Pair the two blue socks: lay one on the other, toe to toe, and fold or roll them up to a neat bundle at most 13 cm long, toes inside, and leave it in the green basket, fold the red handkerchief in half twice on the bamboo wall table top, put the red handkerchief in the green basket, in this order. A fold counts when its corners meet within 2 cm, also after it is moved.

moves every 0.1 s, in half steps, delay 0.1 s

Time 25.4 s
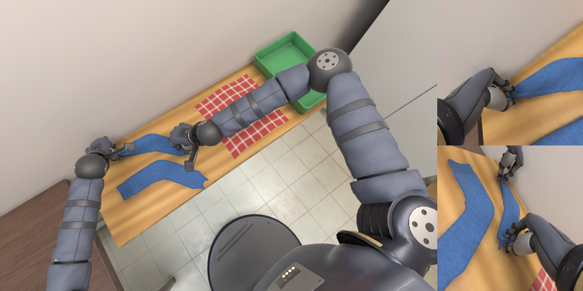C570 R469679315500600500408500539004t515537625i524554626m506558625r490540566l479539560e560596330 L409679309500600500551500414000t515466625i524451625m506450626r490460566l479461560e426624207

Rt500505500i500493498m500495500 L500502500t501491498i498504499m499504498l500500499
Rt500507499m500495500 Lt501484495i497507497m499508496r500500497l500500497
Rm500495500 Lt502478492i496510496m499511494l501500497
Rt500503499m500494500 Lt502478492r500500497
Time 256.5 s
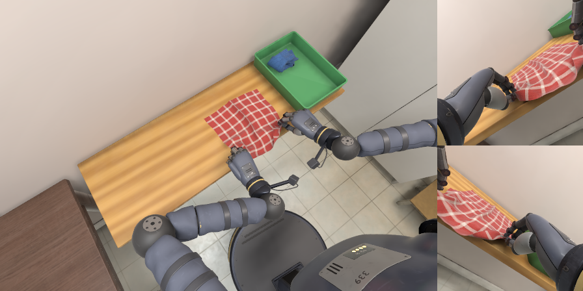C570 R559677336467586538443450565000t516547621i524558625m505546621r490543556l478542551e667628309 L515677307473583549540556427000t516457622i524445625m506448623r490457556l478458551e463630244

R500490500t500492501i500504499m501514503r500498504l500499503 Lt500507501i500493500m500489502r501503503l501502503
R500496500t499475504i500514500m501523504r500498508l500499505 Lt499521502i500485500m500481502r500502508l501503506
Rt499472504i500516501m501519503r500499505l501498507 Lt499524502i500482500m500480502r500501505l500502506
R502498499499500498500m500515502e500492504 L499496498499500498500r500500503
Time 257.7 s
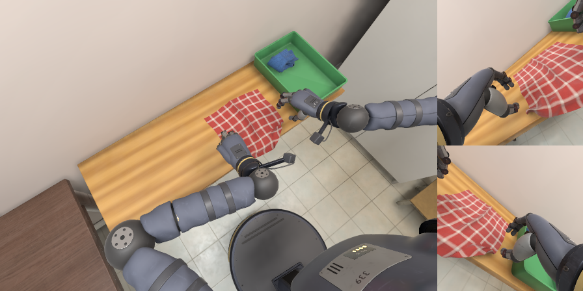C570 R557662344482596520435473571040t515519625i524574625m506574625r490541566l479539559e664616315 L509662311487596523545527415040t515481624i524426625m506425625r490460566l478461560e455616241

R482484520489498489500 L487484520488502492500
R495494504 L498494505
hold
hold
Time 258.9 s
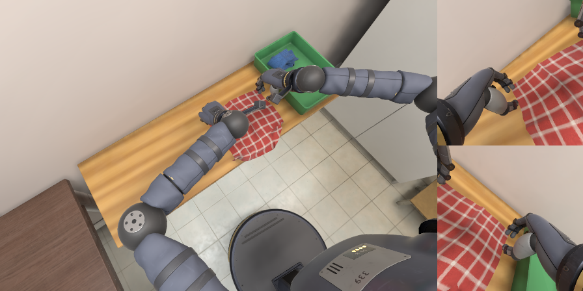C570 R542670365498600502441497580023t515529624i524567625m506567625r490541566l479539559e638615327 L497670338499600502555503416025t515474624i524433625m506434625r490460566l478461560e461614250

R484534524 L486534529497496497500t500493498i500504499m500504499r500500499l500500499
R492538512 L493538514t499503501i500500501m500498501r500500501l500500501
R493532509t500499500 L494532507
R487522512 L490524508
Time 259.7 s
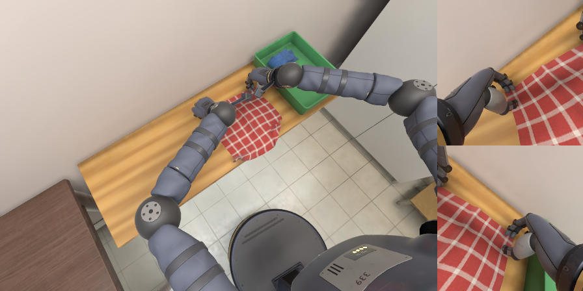C570 R534679374500600500443500582023t515527624i524565625m506566625r490540566l479539559e625620328 L490679347500600500557500418023t515473624i523435625m506434625r490460566l479461560e467618254

R473504528i500502500 L473504519t501500500
R473502528e461492501 L473502519
R477496524 L476496516
R483484518i501502500 L483484511i501498501
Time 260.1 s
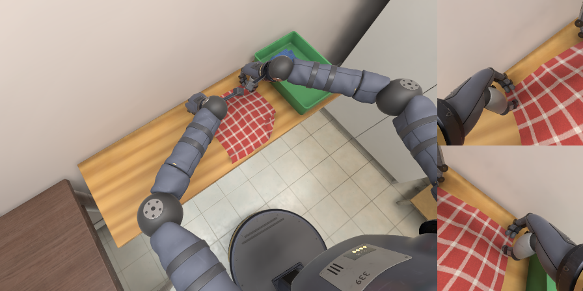C570 R528679380500600500443500582024t515527624i523566625m506566625r490540566l479539559e616619328 L485679351500600500557500418024t515473624i523434625m506434625r490460566l479461560e469618256

R493464505i501500500 L496462502i500499500
R507446491i500499500 L506446489i500501500
R523448471503500501500 L522450469503500501500
R532462452503500503500 L534462452503500503500
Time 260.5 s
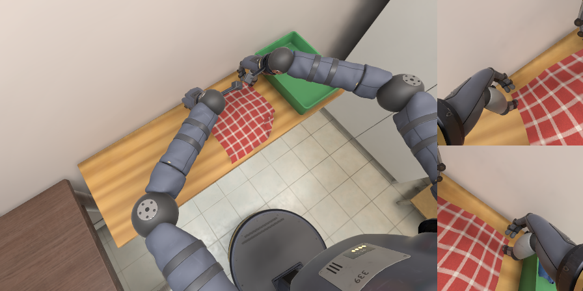C570 R528671380500600500443500582024t515527624i524566625m506567626r490540566l479539559e615616329 L484671350500600500557500418025t515473624i524433625m506433625r490460566l479461560e467614255

R542472440503500503500 L541472440503500503500e471484475
R547476435503500503500 L545476436503500503500
R541482442503500503500e561488495 L541480442503500503500
R531486455e543488495 L531486455
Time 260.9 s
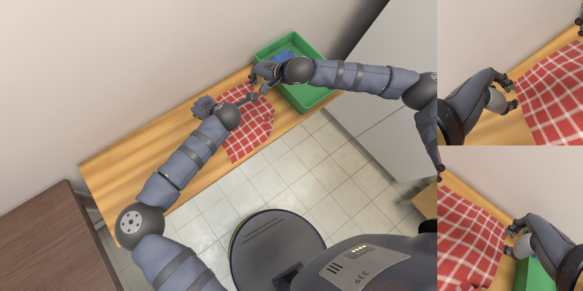C570 R537665368497600504443495582024t515527624i524566625m506567626r490540566l479539559e630614329 L493665337498600504557505418024t515473624i524434625m506433625r490460566l479461560e461612250

R515494474500500500500 L515494474
hold
hold
L501500502500500500500
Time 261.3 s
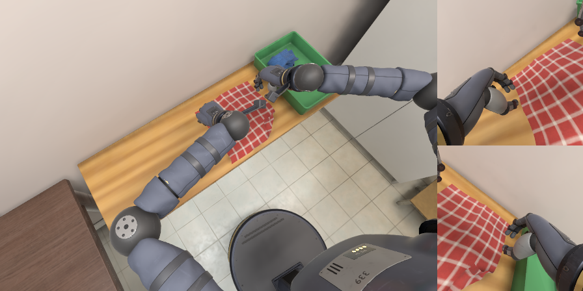C570 R540663363497600504443495582024t515527624i524566625m506567626r490540566l479539559e636613328 L496663333497600504557505418024t515473624i524434625m506433625r490460566l479461560e459611248

R500498500
hold
hold
R509526494497502499500t500491500i500509500m500508500 L507526495497500499500t500509500i500491500m500491500
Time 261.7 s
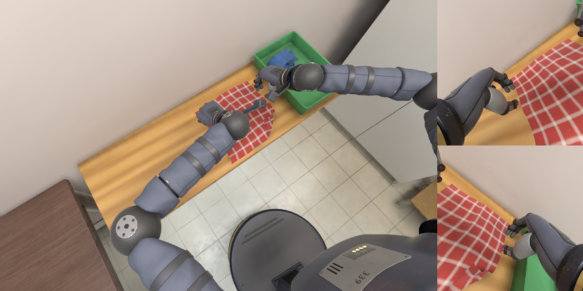C570 R540663363497600504443495582024t515527624i524566625m506567626r490540566l479539559e635613328 L496663333497600504557505418024t515473624i524434625m506433625r490460566l479461560e459611248

R516552491494504496500t500490500i500510500m500510500 L516552491494500496500t500510500i500490500m500490500
R518560491494504496500 L518560491494500496500
R515554494497504497500 L512554493497500497500
R511548495 L507548495e507518501
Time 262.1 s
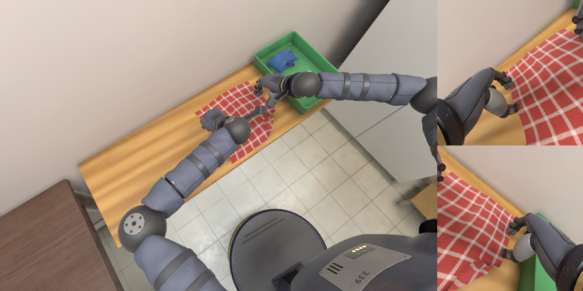C570 R543674361499600501445499583043t515518624i524576625m506576626r490540566l479539559e636616327 L499674331499600501557501418043t515482624i524424625m506424625r490460566l479461560e461616249

R505538496 L503538497
R499522498499500498500 L502520499
L502510499497500499500
hold
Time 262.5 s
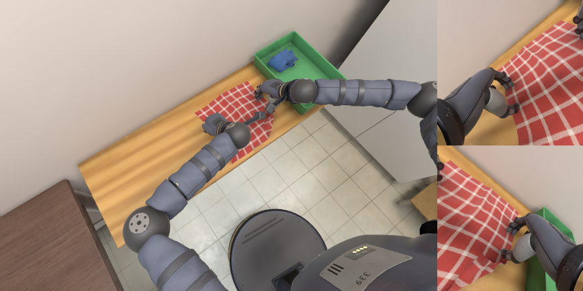C570 R544679361500600500446500584044t514518624i524576625m506576625r490540566l479539559e636620326 L500679331500600501557501418043t515482624i524424625m506423625r490460566l479461560e462619249

hold
Rt501505500i500496500m500496500 Lt500496500i500504500m500503500
Rt501512500i500488500m500488500 Lt500488500i500512500m500511500
Rt501512500i500488500
Rt501511500i500488500m500488500 Lt501489500i500512500m500511500
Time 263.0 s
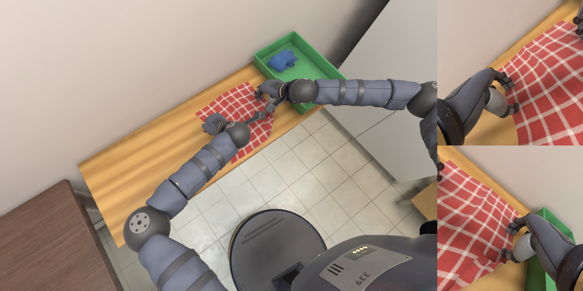C570 R544679361500600500446500584036t514521624i524571626m506572625r490540566l479539559e636620326 L500679331500600500557500418037t514480624i524428625m506428625r490460566l479461560e462619249

R501510502t500510500i500494500m500495500 Lt501489500i500505500
Rt500503500i500495500m500495500 L496510502t501495500i500505500
Rt500503500m500497500 L496510502t501494500i500504500m500504501
Rt501506498i499496499m500497499 Lt501492498i500503499m500502499
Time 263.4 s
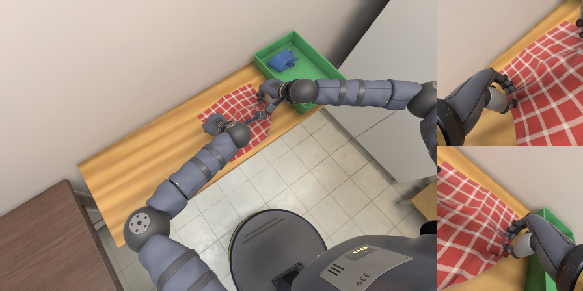C570 R544679361500600500446500584014t515532625i524560626m506561625r490540566l479539559e636620326 L501679330500600500557500418017t514471625i524439625m506438625r490460566l479461560e462619249

Rt502519494i498491497m500492496r500501498l500500498 Lt503478493i498509497m500509496r500500498l500500498
Rt503527489i498486495m499487494r500500497 Lt504468487i497514495m499513494r500500497l501500497
Rt502519492i499490496m499491496l501500497 Lt503477490i498511496m499510496r500500497
Rt502514494i499493497m500494497r500500497 Lt502483493i499508497m499506497r500500497l501499497
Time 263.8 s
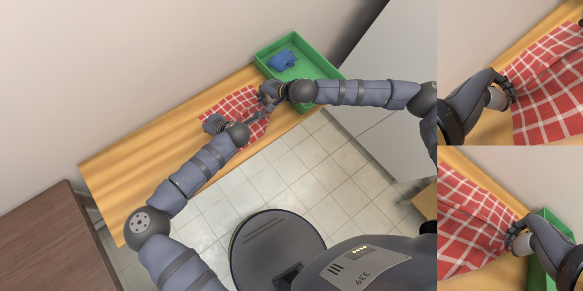C570 R543679361500600500446500584000t516541622i523554624m506555623r490540564l479539558e636620326 L500679331500600500557500418000t515459622i523446624m506445623r490460564l479461558e462619249

Rt501511496i498494498m500496498r500500497l501501498 Lt502486495i499507498m500504499r500500497
Rt500507498i499495499m500497499r500500497l500500498 Lt501490496i499505498m500503499r500500497l500500498
Rt500504499i499497499m500498500r500500497l500500498 Lt501494498i500504499m500502500r500500497l500500498
Rt500503499i500498499m500499500l500500498 Lt501496499i500503500m500501500l500500498
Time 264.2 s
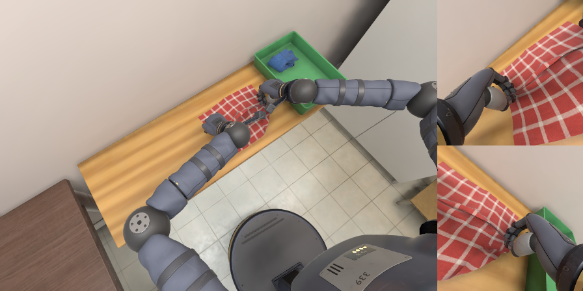C570 R544679361500600500446500584000t516541622i523554624m506555623r491540561l479540555e636620326 L500679331500600500557500418000t515459622i523446624m506445624r490460561l479460555e462619249

Rt501511496i499494498m500495498r499501498 Lt501488496i499506498m500505498r500499498l500499498
Rt502520491i498489496m500491495l500501499 Lt503478490i498510496m500510495
Rt502522490m500490495l500501499 Lt503476489i498511495l500499499
Ri497489495r500501499l500501499 Lr499499499l500499499
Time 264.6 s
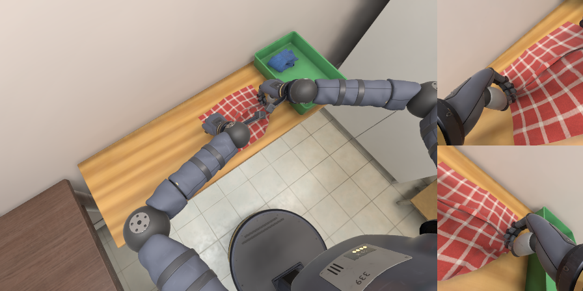C570 R544679361500600500446499584000t516541622i524554624m507554623r490540558l479540553e636620326 L500679331500600500557500418000t516459623i523446624m506447623r490459558l479459552e462619249

Rl500501499 Lm499509495
Rt502522490i497488495m498490495r500501499l500501499 Lr500499499
Rr500501499l500501499 Lr500499499l500500499
Rr500501499 Lm499510495
Rt503522490r500501499 Lr500499499
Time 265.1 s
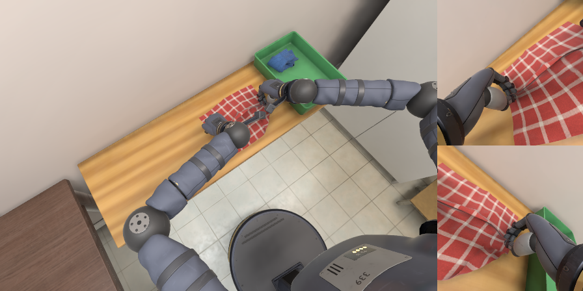C570 R543679361500600500446499584000t515541622i523554624m506554623r490542557l478542551e636620326 L500679331500600500557500418000t516459623i524446624m507447623r490458557l478458551e462619249

R499502503500500500500 L499502503500500500500m498510495
Li497512495
Ri498487495m500490495 L500502500
hold
Rt503523490 Lt503477489
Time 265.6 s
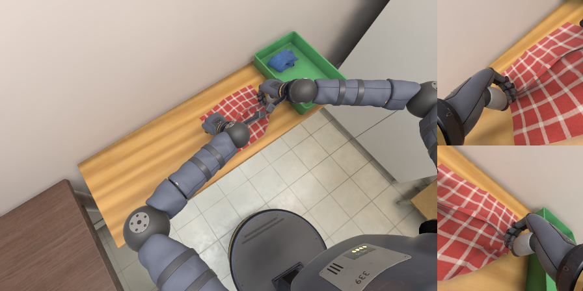C570 R543679361499600501446499584000t516541623i523554625m506553623r490542556l478542551e636620326 L500679331500600501557500418000t516459623i525447624m505447624r490457556l478458551e462619249

hold
R500500500m499489495 L500500500
Rt502524489
Ri497486495
Ri497486494
R500500500m497489494
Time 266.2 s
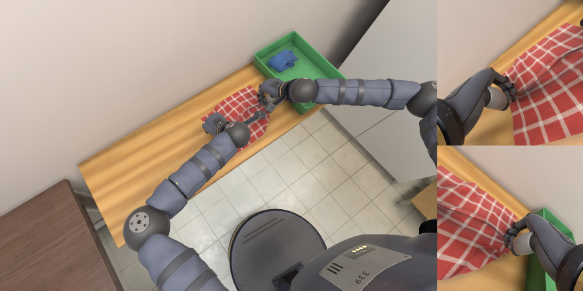C570 R543679361500600500446499584000t516540623i524553625m508553624r490542556l478542551e636620326 L500679331500600500557500418000t516458623i525447624m505447624r490457556l478458551e462619249

Rt502525488
hold
hold
Rt502524489i496487494 Li496511496
Rt501513494i498495497m500500498r500500502l500499501 Lt502488495i498503498m500502498r500501502l500501501
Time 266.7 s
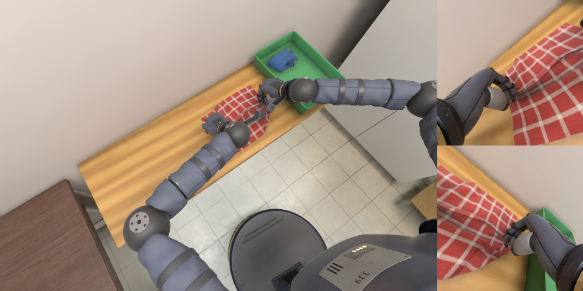C570 R543679361500600500446500584000t517541623i524553625m505550623r490542556l478542551e636620326 L500679331500600500557500418000t515458623i525447624m505447624r490457556l478458551e462619249

Rt499492500i500511500m501515502r500499503l501499503 Lt500509501i500489501m501487501r500501503l501502506
Rt499477501i500522500m501524502r500498508l501498507 Lt500523502i501478501m501478502r500502508l501502505
Rt499473502i500522500m501522502r500499505l501498506 Lt499528502i500477501m501479502r500501505
Rt499482501i500514500m500514501 Lt499518501i499480500m500487501l500500502
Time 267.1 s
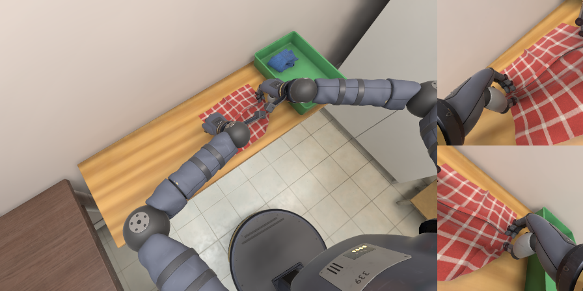C570 R543679361500600500446500584026t516528624i524569625m506569625r490541562l479540556e636620326 L500679331500600501557500418026t515472624i524433625m506431625r490459562l479461556e462619249

Rm500505500r500500502l500500502 Lt500507500i499488499m500493500r500500502
Rl500500502 Li499496499m500495500l500500502
Rr500500502 Li500503500r500500502
Rr500500502 Li501505501r500500502l500500502
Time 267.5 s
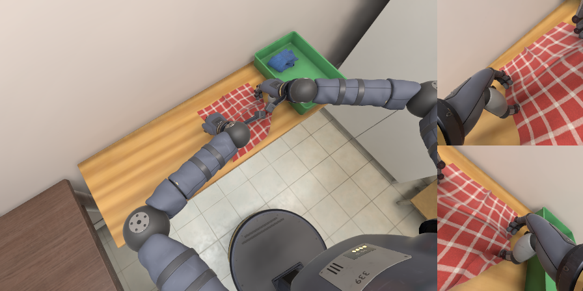C570 R543679361500600500446499584047t515516624i524578625m506577625r490541565l479539559e636620326 L500679331500600501557500418049t515484624i523418625m506421625r490460564l478461558e462619249

Lt500498500i501500501l501500502
Lt500493499i500500501m500502500r499500500l501500500
Lt501488499i499502500m500505500r500500497l501500497
Lt501488498i499504499m500506499
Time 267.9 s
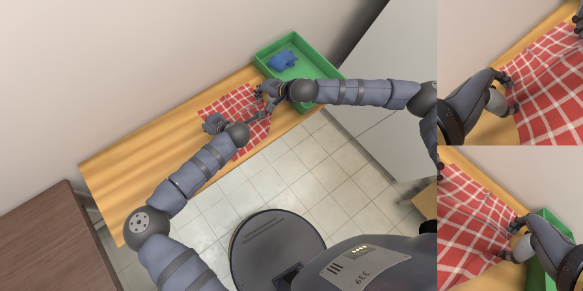C570 R543679361500600500446499584047t515516624i524578625m506577625r490541566l479539560e636620326 L500679331500600501557500418043t515480624i524421626m506422625r490460565l479461559e462619249

Lt500506501i500502500m500500501r500500501l500500501
Lm500498501l500500502
Li501500500
Lt500505500m500498500r500500501l500500501
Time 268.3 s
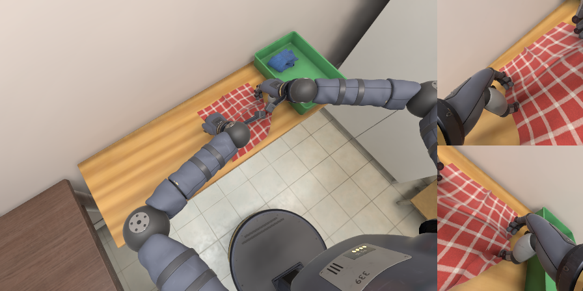C570 R543679361500600500446499584047t515516624i524578625m506577625r490541566l479539560e636620326 L500679331500600501557501418042t515481624i523423626m506424625r490460565l479461559e462619249

R500498500 L500496500t500504500m500498500
R501494497 L499490498m500497500
R503488497 L499482498t500501500m500499500
R501484497 L499478498t500499500
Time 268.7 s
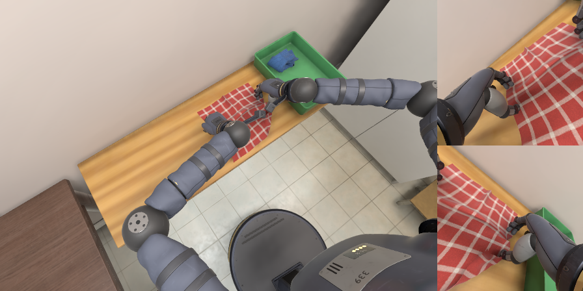C570 R543678361500600500446500584047t515516624i524578625m506577625r490541566l479539560e636619326 L500678331500600500557500418047t515485624i524423625m506422625r490460566l479461559e462619249

R500488500 L500482500m500501500
hold
hold
R486486519499496498500t500502500i500499500m500499500 L488490518t500498500i500501500m500501500
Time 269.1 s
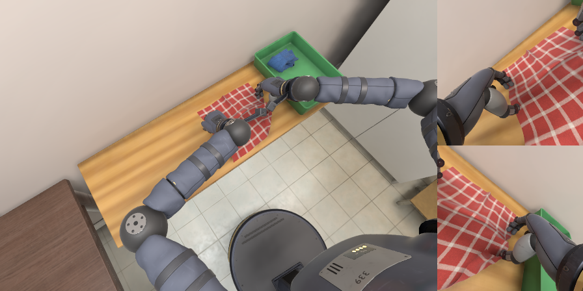C570 R544676361500600500446500584047t515516624i524578625m506577625r490541566l479539560e637618326 L500675331500600500557500418046t515484624i524423625m506423625r490460566l479461559e461617249

R472472537497494499500t500510500i500491500m500490500 L475482538t500495500i500505500m500510500
R459480549t500504500i500498500m500498500r500500499l500500499 L464488554t500495500m500505500
R454496551500498500500t501513498i499494499m500495498r500500498l500500498 L459498560t500495500i500504500m500505500e518490523
R453504549t500503500i500496500m500496500r500499500l501500500 L459504558t500496500i500504500m500503500
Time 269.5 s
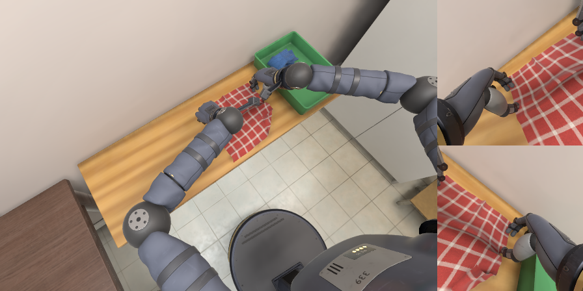C570 R537673369500600499443501582036t515522624i524573625m506572625r490541566l479539559e630617328 L494673340500600500557500418036t515479624i524428625m506429625r490460566l479461559e463616251

R460510544t500502501i500497501m500497501l500500501 L465508551t500496500i500504500
R475522529t500499501i500497501m500498501r500500501l500500501 L477522533t500499500i499500500m500501500
R486532514t501508498i500496499m500497499r500501499l500500499e477510496 L490532517t500492499i499503500m500504499r500500499l500500499
R492528512t500501500i500498500m500499500r500501500l501500500e484504498 L492528507t500498500i500502500m500501500r500501500l501500500
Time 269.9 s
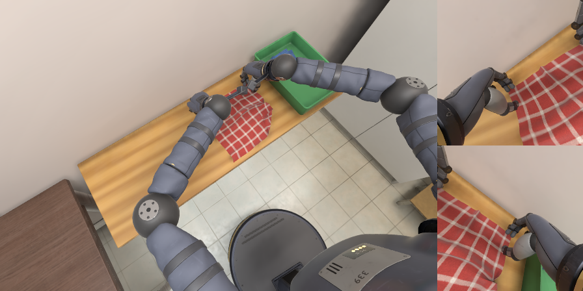C570 R530676377501600499443501582027t515526624i523568626m506568625r490540566l479539560e619618328 L487676349500600500557500418029t515476624i523431625m506432625r490460566l479461559e467616255

R492518518 L490518506t500493498i500504499m500503499r500500499l500500499
R488508524r500500501 L486510508t500502500i501500500m500499500r500500501l500500501
R487504527 L482502509i500499501
R488498524i500503500 L484494509m500498501
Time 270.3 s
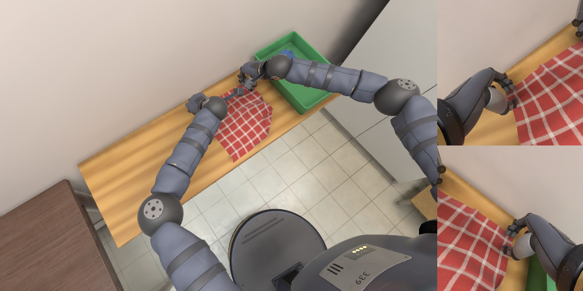C570 R527679382500600500443501582024t515527624i523565625m506567625r490541566l479539560e614619328 L485679351500600500557500418022t515471624i524434625m506434625r490460566l478461559e469618256

R493486520t500499500 L487486505i500498501
R500466504 L497466497i500499500
R512452487 L509452485
R526462463i500499500 L525460466i500501500e480480489
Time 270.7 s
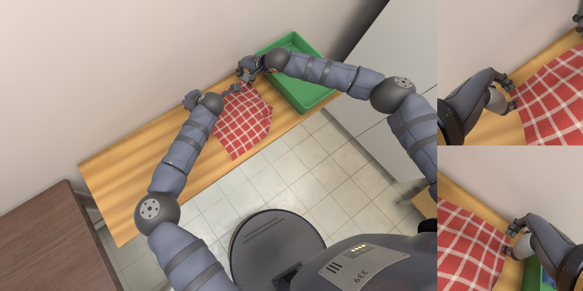C570 R526675384500600499443501582026t515526624i523568625m506567625r490541566l479539560e611617328 L483674351500600500557500418026t515474624i524432626m506432625r490460567l478461560e468616255

R538480446 L536480451e475486480
R547492435 L539492443e476494479
R546496434 L541494440
R541496440 L536496446
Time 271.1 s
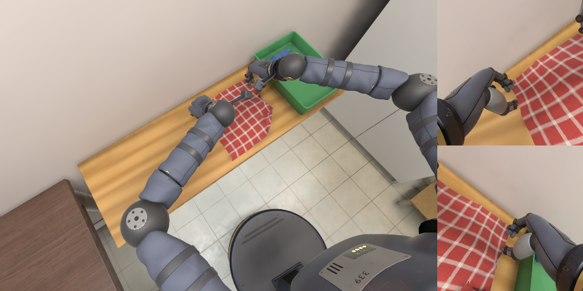C570 R535670372500600500443500582026t515526624i523567625m506567625r490541566l479539560e624615329 L491670340500600501557501418026t515474624i524433626m506432625r490460567l478461560e463613251

R531496453 L528498458
R516498476 L515500479
hold
R500502500
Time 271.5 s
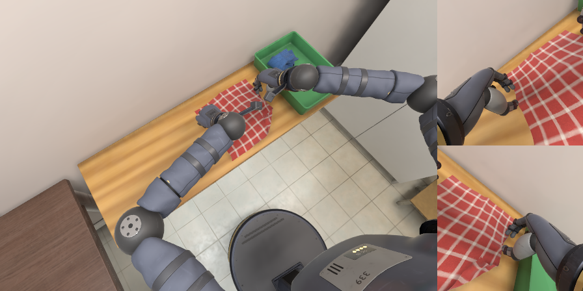C570 R540669364500600500443500582026t515526624i523567625m506567625r490541566l479539560e634616328 L496669333500600501557501418026t515474624i524433626m506432625r490460567l478461560e460614248

hold
R499502498i500501500 L502502499t500498501i500502500m500502500
R498514494500502500500t500506499i500498500m500497499r500500499l500500499 L511514495500498500500t500496499i500504499m500503499r500500499l501500499
R495530489t500502500m500498500r499500500l499500500e496506500 L519528494t500498500i500501500m500502500l501500500
